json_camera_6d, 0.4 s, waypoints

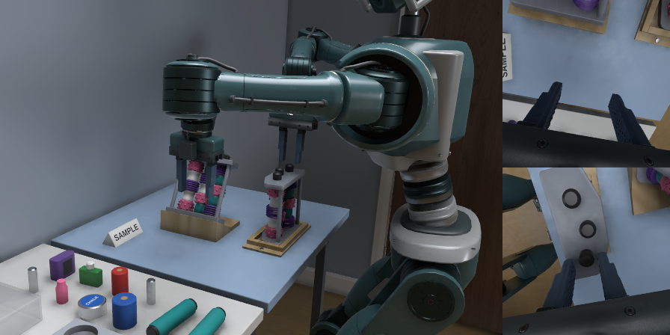R 95 -26 1233, -7 97 22, -90 -16 41, 29. L -122 47 1112, -5 96 28, 89 17 -42, 60. Base. Camera 510, 4 -96 -28
{"right": {"position": [0.095, -0.026, 1.233], "rotation": [-0.429, 0.171, -0.887, -0.901, -0.157, 0.406], "gripper": 0.029}, "left": {"position": [-0.122, 0.047, 1.112], "rotation": [0.449, -0.225, 0.865, 0.892, 0.171, -0.419], "gripper": 0.060}, "base": [0.000, 0.000, 0.000]}

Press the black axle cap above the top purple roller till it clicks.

{"right": {"position": [0.095, -0.024, 1.233], "rotation": [-0.433, 0.229, -0.872, -0.900, -0.156, 0.406], "gripper": 0.029}, "left": {"position": [-0.122, 0.047, 1.113], "rotation": [0.449, -0.225, 0.864, 0.892, 0.171, -0.419], "gripper": 0.060}, "base": [0.000, 0.000, 0.000]}
